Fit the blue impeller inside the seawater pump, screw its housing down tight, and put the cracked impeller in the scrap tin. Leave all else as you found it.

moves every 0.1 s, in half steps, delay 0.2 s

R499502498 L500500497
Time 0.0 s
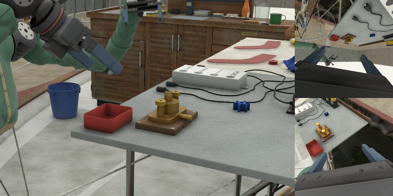C517 R479549467564568535555491417110e354597410 L498548641504555416599486496110e456608758

hold
R499504496
R499506496e531492505 Le478520506
Re528488505
L500502494
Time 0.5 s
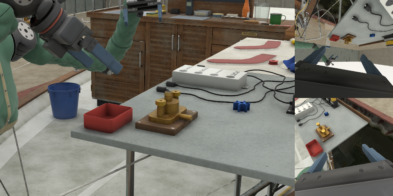C517 R478549467565568535555490417110e354597410 L498548642504554416599486496110e455608758

Re528488505 Le477526499
Re525484504 Le476524500
Re522480504 Le473520500
Re521482506 Le472524498
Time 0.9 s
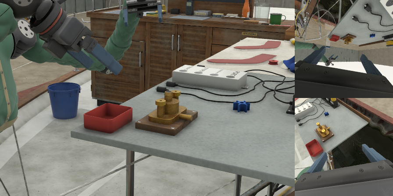C517 R478548467565568535555490417110e352596410 L498548642504555416599486496110e454607758

R500506497e520480504 Le472522498
Re520478504 Le470522497
Re518478505 Le469522495
Re517476504 Le468520494
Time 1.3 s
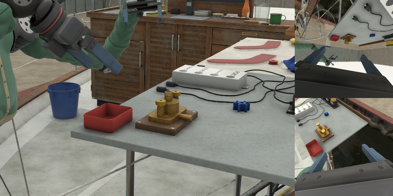C517 R478548467565568535555490417110e349592410 L498548642504554416599486496110e451606758

Re515474505 Le465522494
R499508496e514474504 Le463520495
Re514472504 Le462518493
Re514472504 Le461518492
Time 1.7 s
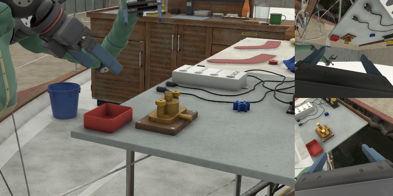C517 R478548467565568535555490417110e345587411 L498548642504554416599486496110e448605757

Re515472505 Le460516490
Re515472505 Le458514492
Re515472505 Le458514492
Re515474505 Le458512492
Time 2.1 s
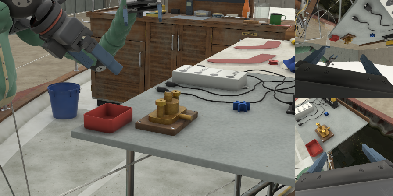C517 R478549467565568535555490417110e340580411 L498548642504554416599486496110e444604756

Re515474505 Le457510493
Re515474505 Le455508491
Re515474505 Le454508490
Re515474505 Le452506491
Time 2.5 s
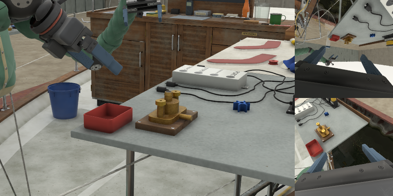C517 R478549467565568535555490417110e336573411 L498548641504554416599486496110e439602755

Re518474505 Le452504491
Re518476505 Le454502493
Re518476505 Le454502493
Re518478505 Le454500493
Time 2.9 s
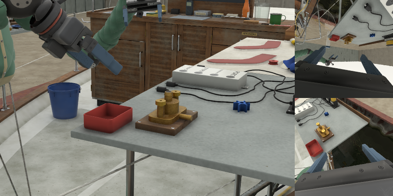C517 R478549467565568535555490417110e332566412 L498548642504554416599486496110e434600753

Re518480505 Le454498493
Re519478507 Le454496493
Re518478505 Le452496491
Re519480507 Le454494493
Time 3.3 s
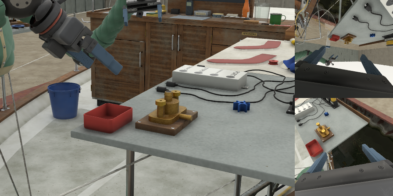C517 R478549467565568535555490417110e329559413 L498548642504554416599486496110e428597752

Re519482507 Le452492494
Re519480507 Le452490494
R500506497e519482507 Le454490493
Re519482507 Le454488493
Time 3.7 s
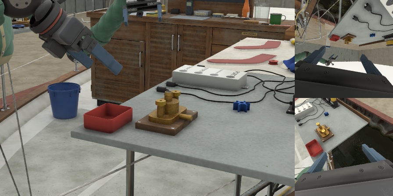C517 R478549467565568535555490417110e326552413 L498548641504554416599486496110e423593750

Re519482507 Le454486493
Re519482507 Le455484494
Re519486507 L502502496e459486496
Re521492506 Le463488498
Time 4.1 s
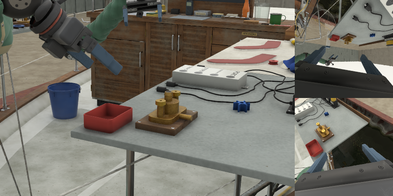C517 R478549467565568535555490417110e324545414 L498547641504554416599486496110e417589749

Re522496507 Le466490498
R502502496e524498506 L502500496e469492498
Re524500506 Le472494498
Re522504504 Le473496500
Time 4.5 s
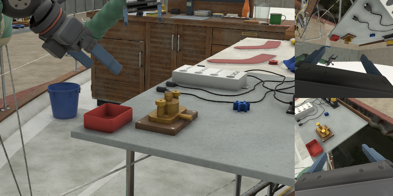C517 R478549467565568535555490417110e322540415 L498547642504554416599486496110e413585748

hold
Re522506504 Le476498500
hold
hold
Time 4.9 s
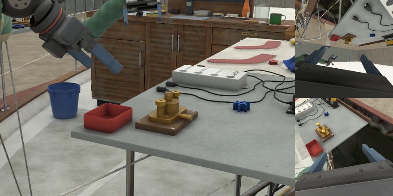C517 R478549467565568535555490417110e322538415 L498547642504554416599486496110e411584747

hold
hold
hold
R501504502501502502460 L505502490502500499460
R512506519504508510460 L516510473510500494460
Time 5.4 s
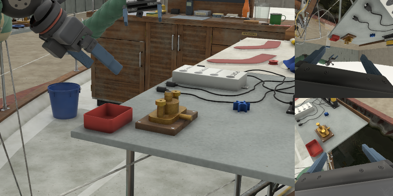C517 R478548467565568535555490417110e322537416 L498547642504554416599486496110e410583747

R526508541509516522460 L530518449521502487460
R540508563512526532460 L544526429529504482460
R546510579512532538467 L553530418534506481460e589468486
R547508587510536539500 L554532416535506480467e589488459
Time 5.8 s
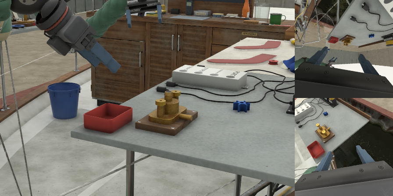C517 R480549472562572533550497414068e328541416 L500549637507560420598481494086e417580747

R546506585509538537500 L552530414537506478500e586500443
R544506586507540539500 L550528411537506478500e586496437
R544508586506542537500 L551528413537508478500e585488436
R547512589505544539500 L554530413538508480500e584484434
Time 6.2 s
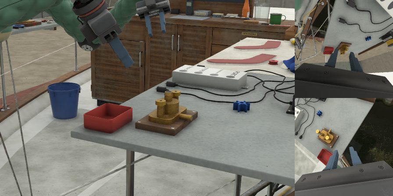C517 R490550489548584525525514404035e356551423 L511555620514577437594470484035e440577737

R547518592502548538500 L554530410541508480500e584482426
R547532589499552538500e663478570 L554528410541508480500e577478424
R540550585496554538500e647444552 L551528413541510483500e570476425
R531564566494552535500e625430539 L542522423535510485500e563460450
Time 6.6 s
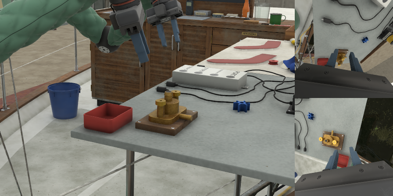C517 R501552508529594515489519403035e387556435 L522561602523588459588463469035e461575717

R521578554492548531500e605436538 L532518437529508488500e559438483
R513570536493540522500e586444534 L521510463519504491500e539442511
R508556525495530515500e570468537 L507504483e512468526
R503532513497518508500
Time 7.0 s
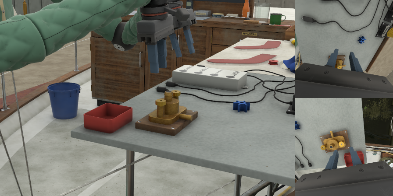C517 R508565524507600504450507414035e408544441 L532566587531593482581464453035e478566700

R500514506
hold
R497502497
hold
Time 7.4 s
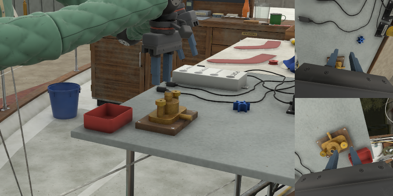C517 R510573528500600500437500422035e413540443 L533567585532593485580464452035e481563699

hold
hold
hold
hold
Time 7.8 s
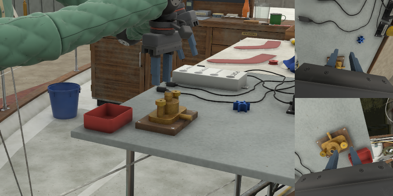C517 R510573528500600500437500422035e413540443 L533567585532593484580464452035e481563699

R497502497
R496502495 L496502495
hold
R496502498
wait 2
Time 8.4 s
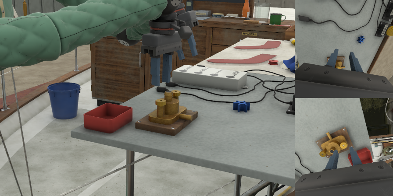C517 R510573527500600500438500422035e413540443 L533567584532593484580464452035e481563699

R499504498500516500500
R499510498500540500500e531488520
R499516498500566500500e529486517
R497518497500586500500e527506524
R496524498500600500500
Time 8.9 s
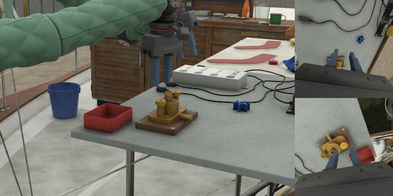C517 R510574528500600500428500431035e413540443 L533567584532593484580464452035e481563699

R497524500500602500500
R498522501500602500500
R497524500500596500500
R497524500500582500500
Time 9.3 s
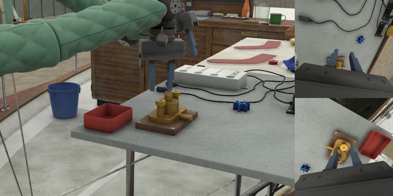C517 R510578527500600500400500492035e412544444 L533567584532593484580464452035e481563699

R499526498500556500500
R496530498500532500500
R497530497
R499524498
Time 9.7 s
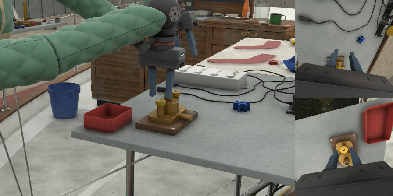C517 R510583528500600500412499548035e410552448 L533567584532593484580464452035e481563699

R499512498500500500464
hold
hold
hold
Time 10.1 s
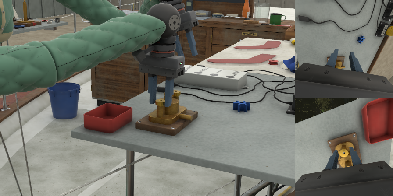C517 R510587528500600500415500552035e409554448 L533567584532593484580464452035e481563699

hold
hold
R497500500502454499500
R497500500502408499500
R497500500500386500500
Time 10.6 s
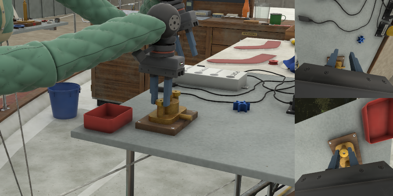C517 R510587528500600500415500552026e409554448 L533567584532593484580464452035e481563699

R496500498500386500500
R496500498500386500500
R496500498500386500500
R496500498500384500500
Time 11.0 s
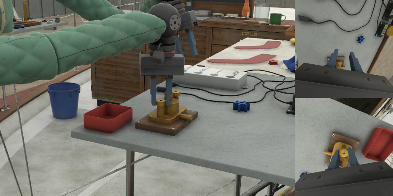C517 R510587528500600500402500482026e411547445 L533567584532593484580464452035e481563699

R496500498500386500500
R494500500500384500500
R494500500500386500500
R494500500500386500500
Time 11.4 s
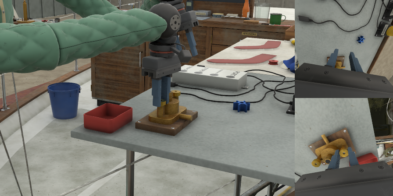C517 R510587528500600500446500416026e413539442 L533567584532593484580464452035e481563699

R496500498500386500500
R495500497500386500500
R495500497501384502500
R495500497501388502500
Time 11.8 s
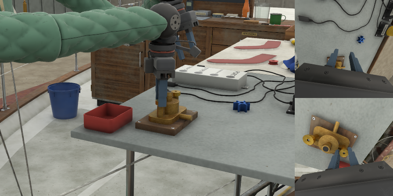C517 R510587528500600500525500403026e414533440 L533567584532593484580464452035e481563699

R495500497500386500500
R495500497500388500500
R495500497500386500500
R496500495500384500500
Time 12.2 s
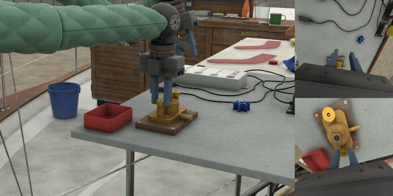C517 R510587528500600500589500454026e415527439 L533567584532593484580464452035e481563699

R496500495500386500500e537470521
R496500495500388500500
R496500495500384500500
R497500497500386500500
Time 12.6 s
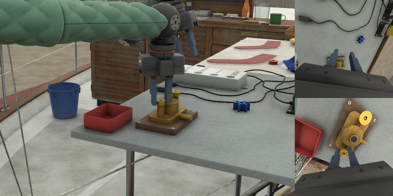C517 R510587528500600500594500533026e416522438 L533567584532593484580464452035e481563699

R497500497500388500500
R497500497500388500500
R497500497500384500500
R497500497500384500500
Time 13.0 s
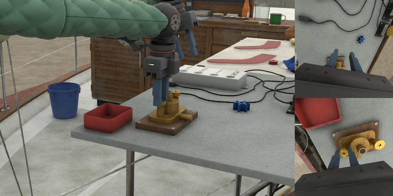C517 R510587528500600500539500592026e417517437 L533567584532593484580464452035e481563699

R497500497500394500510
R497500497500430500500
hold
hold
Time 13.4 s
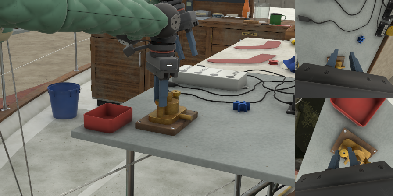C517 R510587528500600500460500592026e418514437 L533567584532593484580464452035e481563699

hold
hold
R499500498502546499500
R499500498502592499500e525508523
R497502500500612500500
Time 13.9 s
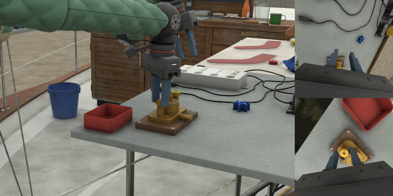C517 R510587528500600500450500586036e418513437 L533567584532593484580464452035e481563699

R497502500500614500500
R497502500500614500500
R497502497500614500500
R499502498500612500500
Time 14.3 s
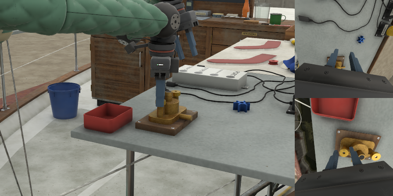C517 R510587528500600500520500598036e418516437 L533567584532593484580464452035e481563699

R499502498500612500500
R499500498500612500500
R496502498500614500500
R499502498500612500500
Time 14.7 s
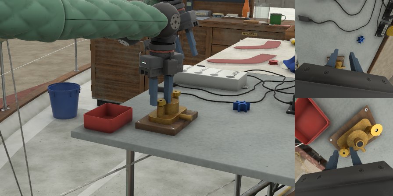C517 R510587528500600500586500552036e417520438 L533567584532593484580464452035e481563699

R499502498500612500500
R499502498500612500500
R497502500499612498500
R496502498500614500500e522520526
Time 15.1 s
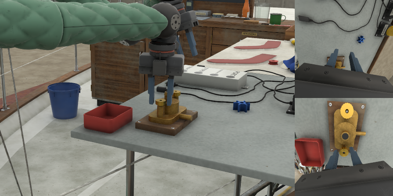C517 R510587528499600500596501472036e415526438 L533567584532593484580464452035e481563699

R499500498500614500500
R497502497500614500500
R497504500500612500500
R499502498500616500500
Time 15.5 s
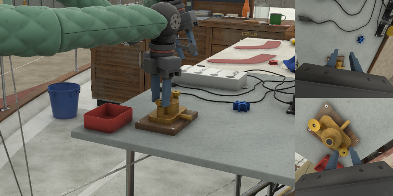C517 R510587528500600500544500410036e414531439 L533567584532593484580464452035e481563699

R499502498500614500500
R499500498499612498500
R497502500500612500500
R497502500500614500500
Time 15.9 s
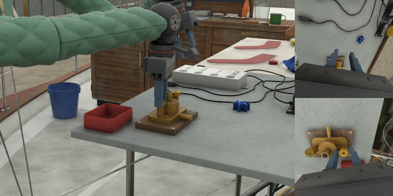C517 R510587528500600500464500407036e413537441 L533567584532593484580464452035e481563699

R496504498500608500500
R497502497500568500500
R499502498500528500500
R499500498
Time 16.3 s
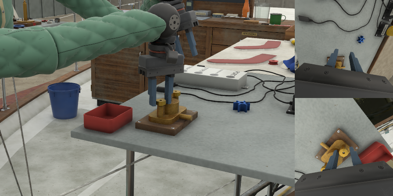C517 R510587528500600500408500460036e411544443 L533567584532593484580464452035e481563699

R499502498500500500483
hold
hold
R496500498
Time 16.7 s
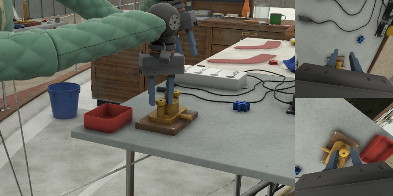C517 R510587528500600500404500472036e411545444 L533567584532593484580464452035e481563699

R496500498500492500500
R496500498500452500500
R496500498500410500490
R496500498500390500500
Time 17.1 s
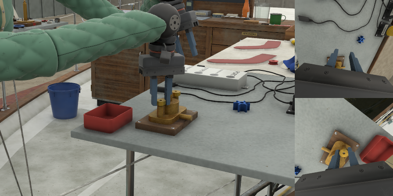C517 R510587528500600500404500471025e411545444 L533567584532593484580464452035e481563699

R496500498500384500500
R496500498500384500500
R496500498500382500500
R496500498500384500500
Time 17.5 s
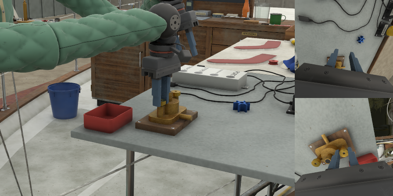C517 R510587528500600500447500415025e412539442 L533567584532593484580464452035e481563699

R496500498500382500500
R496500498500382500500
R496500498500382500500
R496500498500384500500
